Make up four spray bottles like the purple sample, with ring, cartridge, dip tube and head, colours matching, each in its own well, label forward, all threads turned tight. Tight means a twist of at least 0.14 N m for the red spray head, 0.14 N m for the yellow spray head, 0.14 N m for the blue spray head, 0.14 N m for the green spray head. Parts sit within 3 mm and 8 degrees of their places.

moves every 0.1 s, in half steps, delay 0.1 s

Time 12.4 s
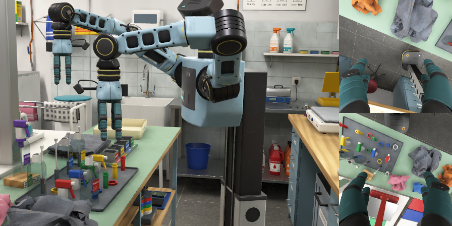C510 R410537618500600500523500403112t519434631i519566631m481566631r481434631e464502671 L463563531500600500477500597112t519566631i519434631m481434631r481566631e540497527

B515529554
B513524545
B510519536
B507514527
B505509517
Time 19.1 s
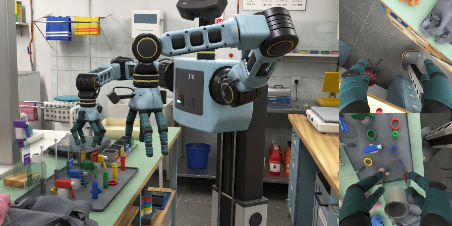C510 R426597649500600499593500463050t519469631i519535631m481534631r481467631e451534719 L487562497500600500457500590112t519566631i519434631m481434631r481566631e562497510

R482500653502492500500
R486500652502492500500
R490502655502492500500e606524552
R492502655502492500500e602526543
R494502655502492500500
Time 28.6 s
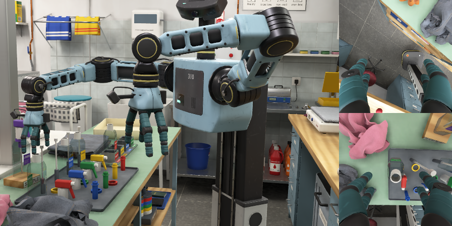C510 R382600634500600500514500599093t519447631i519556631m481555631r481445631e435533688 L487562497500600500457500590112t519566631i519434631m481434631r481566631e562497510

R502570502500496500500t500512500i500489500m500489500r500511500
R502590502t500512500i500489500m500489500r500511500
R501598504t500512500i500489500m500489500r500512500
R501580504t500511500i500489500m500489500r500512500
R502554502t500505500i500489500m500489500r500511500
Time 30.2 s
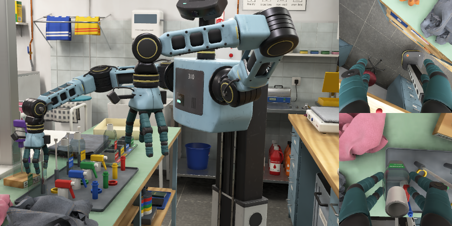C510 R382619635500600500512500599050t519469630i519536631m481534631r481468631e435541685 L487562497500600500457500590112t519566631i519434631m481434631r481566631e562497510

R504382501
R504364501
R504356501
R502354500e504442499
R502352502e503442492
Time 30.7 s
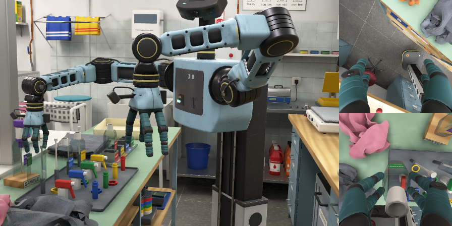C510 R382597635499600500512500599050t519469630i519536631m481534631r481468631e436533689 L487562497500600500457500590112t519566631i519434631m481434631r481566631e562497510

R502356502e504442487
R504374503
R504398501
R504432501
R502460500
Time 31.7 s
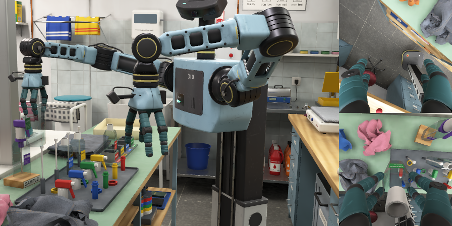C510 R381566635500600500512500599050t519469630i519536631m481534631r481468631e437521687 L487562497500600500457500590112t519566631i519434631m481434631r481566631e562497510

hold
hold
B496495500
B490486500
R503498507 B483476500
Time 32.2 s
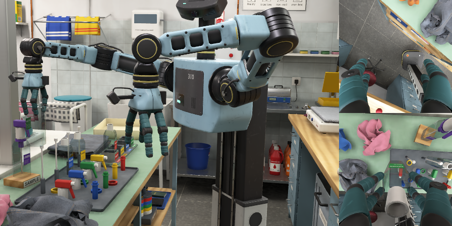C510 R382566635500600500512500599050t519469630i519536631m481534631r481468631e437521688 L487563498500600501457500590112t519566631i519434631m481434631r481566631e562497511

B476467500
B470458500
B466452500
B464449500
B463447500
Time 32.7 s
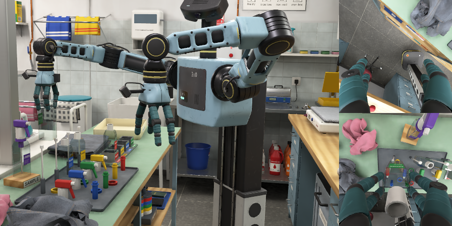C510 R386566662500600500512500599050t519469630i519536631m481534631r481468631e441521712 L492562524500600500457500590112t519566631i519434631m481434631r481566631e567497534

B463447500
B464450500
B467454500
B471460500
B477468500
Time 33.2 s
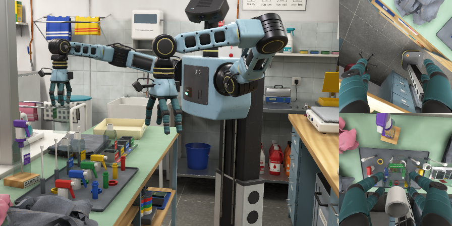C510 R392566694500600500512500599050t519469630i519536631m481534631r481468631e446521743 L497562557500600500457500590112t519566631i519434631m481434631r481566631e572497566

B484477500
B491487500
hold
hold
hold
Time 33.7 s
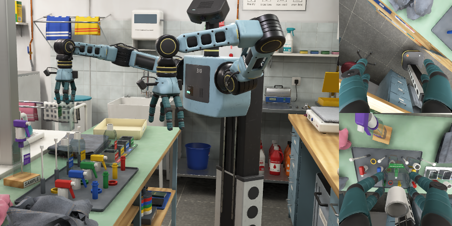C510 R393567704500600500512500599050t519469630i519536631m481534631r481468631e449521756 L498562567500600500457500590112t519566631i519434631m481434631r481566631e574497579

hold
hold
hold
hold
hold
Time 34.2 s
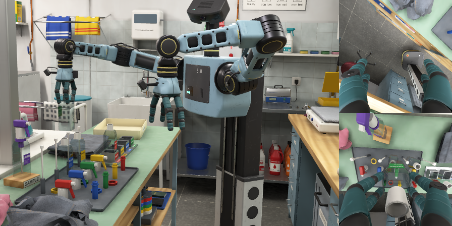C510 R394566704500600500512500599050t519469630i519536631m481534631r481468631e449521756 L499562567500600500457500590112t519566631i519434631m481434631r481566631e574497579

hold
hold
hold
hold
hold
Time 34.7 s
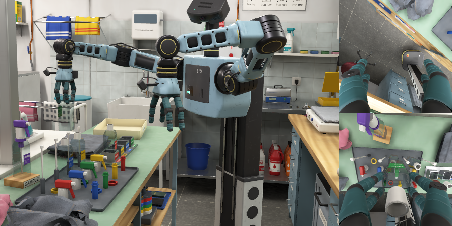C510 R393566703500600500512500599050t519469630i519536631m481534631r481468631e449521756 L499562566500600500457500590112t519566631i519434631m481434631r481566631e574497579

R507500518500510500500
R514500535500522500500
R526500568500540500500
R535502596500558500500
R545504622500572500500
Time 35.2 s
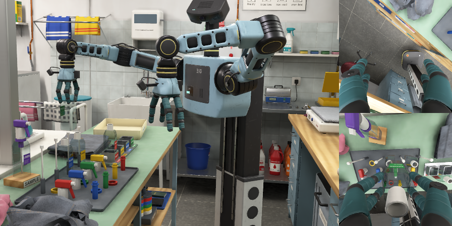C510 R395566709500600500525500597050t519469630i519536631m481534631r481468631e450521761 L499562566500600500457500590112t519566631i519434631m481434631r481566631e574497579

R548504635500582500500
R551504642500586498500
R551504642500588498500
R551504642500588498500
R551506642500588498500
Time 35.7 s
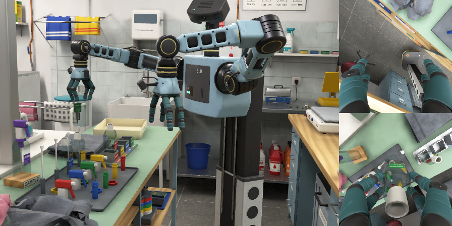C510 R404567736499600500573501569050t519469630i519536631m481534631r481468631e461525783 L499562566500600500457500590112t519566631i519434631m481434631r481566631e574497579

R553506644500588498500
R553506644500590498500
R553504644500590498500
R553504644502590498500
R553504642503588496500
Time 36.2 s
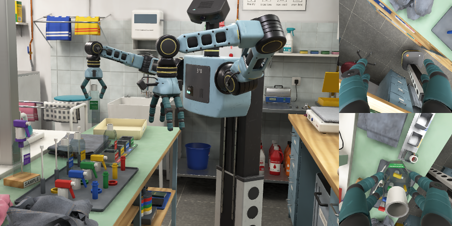C510 R414569764499600499599501515050t519469630i519536631m481534631r481468631e477534799 L499562566500600500457500590112t519566631i519434631m481434631r481566631e574497579

R553506642503588496500e575544532
R551514642500588498500e572538527
R550524639500586498500e575530524
R550540635500584498500e577508522
R549554631502582498500e576488520
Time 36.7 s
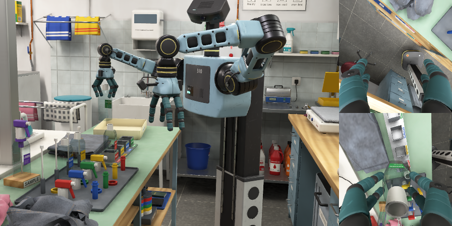C510 R424571791500600499590500457050t519469630i519536631m481534631r481468631e493542806 L499562566500600500457500590112t519566631i519434631m481434631r481566631e574497579

R550562629502580498500e574486516
R548564629502580498500
R548564627502578500500
R546566626502578500500
R546568626502578500500
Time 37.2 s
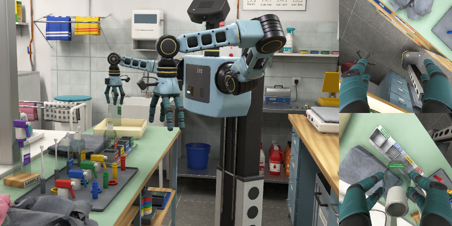C510 R433584817500600499554499416050t519469630i519536631m481534631r481468631e507540809 L499562566500600500457500590112t519566631i519434631m481434631r481566631e574497579

R546568626502578500500
R548566625502578500500e510514500
R547564620502574500500
R540554601502564498500
R532542579504550499500
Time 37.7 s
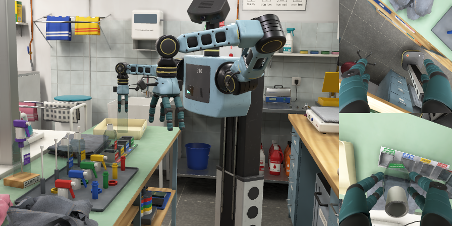C510 R441597841500600498505498400050t519469630i519536631m481534631r481468631e510542810 L499562566500600500457500590112t519566631i519434631m481434631r481566631e574497579

R519526550504532501500
R511514526504518501500
R506504511
hold
hold
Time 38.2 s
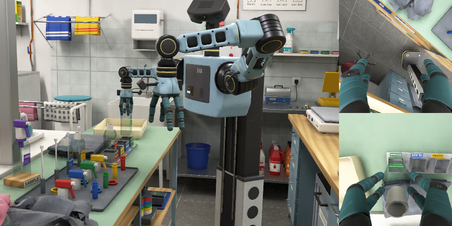C510 R444602850500600500486500401050t519469630i519536631m481534631r481468631e509543809 L499562566500600500457500590112t519566631i519434631m481434631r481566631e573497579

hold
R504508501
R504518501498498500500
R504526501
R502530500
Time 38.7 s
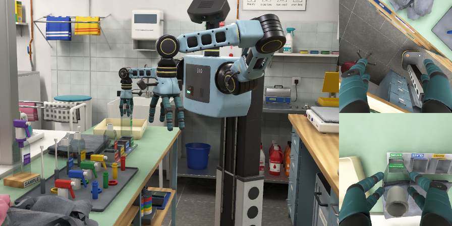C510 R444604850501600500486500401050t519469630i519536631m481534631r481468631e509543809 L499562566500600500457500590112t519566631i519434631m481434631r481566631e573497579

R502538498
R502544498
R502552498
R502554500e491516496
R502544500e492516497
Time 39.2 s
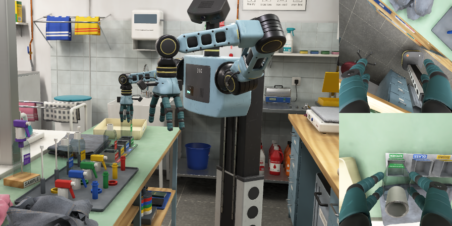C510 R444613850501600499487499401050t519469630i519536631m481534631r481468631e507544809 L499562566500600500457500590112t519566631i519434631m481434631r481566631e573497579

R504528501
hold
hold
hold
hold
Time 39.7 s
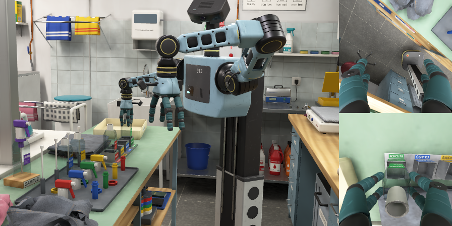C510 R444618850501600499487499401050t519469630i519536631m481534631r481468631e506546809 L499562566500600500457500590112t519566631i519434631m481434631r481566631e573497579

hold
Rt500509499i500487498m500487498r500512498
R502496500t500499500i500499500m500499500r500499500
R502482500t500498500i500502500m500502500r500498500
R502462498t500496500i500504500m500504500r500496500
R501430494500498502500t500489500i500510500m500510500r500490500
R499408486500496502500t500475500i500523500m500523500r500477500
R488402455500486500500t500478500i500518500m500519500e520484504
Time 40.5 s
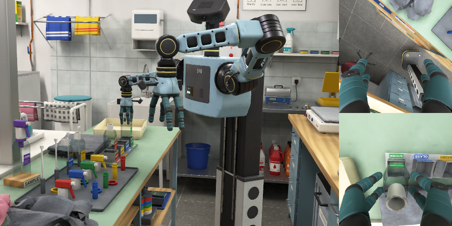C510 R444613850500600499487499401059t519464631i519540631m481539631r481463631e507545809 L498562567500600500457500590112t519566631i519434631m481434631r481566631e573497579

R474412422500476500500t500486500i500511500r500485500e516488503
R461438389500464500500e510496502
R453464369500458500500m500501500r500498500e502496500
R451484359500454500500e490496500
R449494354498454500500e480498498
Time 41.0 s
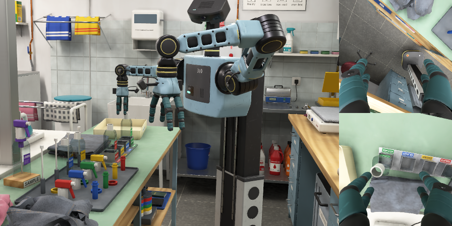C510 R439598835500600500504500400098t519443631i519557631m481557631r481443631e511542810 L499562566500600500457500590112t519566631i519434631m481434631r481566631e573497579

R450498353498452500500e464498497
R448498350498452500500
R448500350498452500500
R448500350498452500500
R450500351498452500500
